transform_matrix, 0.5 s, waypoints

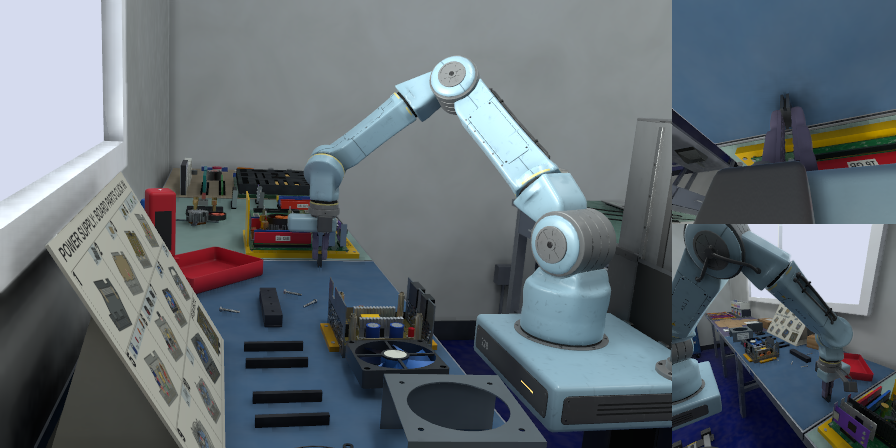R 459 -349 29, 0 0 -100, 100 -7 0, 8. Base. Camera 693 1067 411, -18 -96 -21, -98 17 6
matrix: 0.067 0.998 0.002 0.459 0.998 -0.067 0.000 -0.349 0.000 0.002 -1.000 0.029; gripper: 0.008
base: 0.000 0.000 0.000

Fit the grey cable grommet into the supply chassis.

matrix: 0.067 0.998 0.002 0.460 0.998 -0.067 0.000 -0.341 0.000 0.002 -1.000 0.053; gripper: 0.000
